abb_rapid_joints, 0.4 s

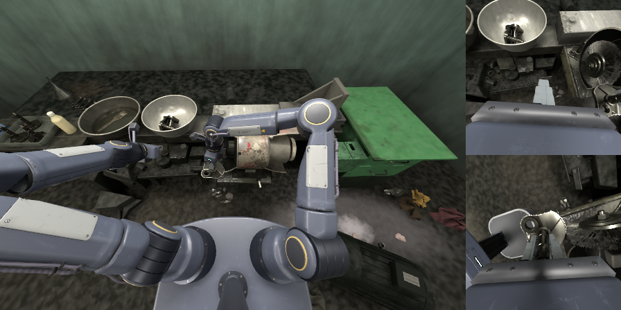R joints -5 64 48 91 124 -66 -2, 409 93 229, -9 13 -99, 97 -21 -12, 24. L joints 64 11 41 127 33 4 104, 452 326 296, 66 -12 -74, -18 -98 1, 0. Torso joints 412. Base. Head 0 56. Camera 44 2 849, 56 0 -83, 0 -100 0
T_ROB_R: MoveAbsJ [-4.9,64.1,48.5,91.3,124.1,-65.8,-2.4], vmax, fine, tool0;
T_ROB_R: g_MoveTo 24.0;
T_ROB_L: MoveAbsJ [63.7,11.1,41.0,126.7,33.2,4.0,104.1], vmax, fine, tool0;
T_ROB_L: g_MoveTo 0.0;
Set_torso [412.0];
Set_base [0.0,0.0,0.0];
Set_head [0.0,55.9];

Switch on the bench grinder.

T_ROB_R: MoveAbsJ [-4.8,63.6,48.7,91.3,124.1,-66.1,-2.4], vmax, fine, tool0;
T_ROB_R: g_MoveTo 0.0;
T_ROB_L: MoveAbsJ [63.8,11.2,41.1,126.7,33.2,3.9,104.0], vmax, fine, tool0;
Set_base [-0.1,-0.2,0.0];
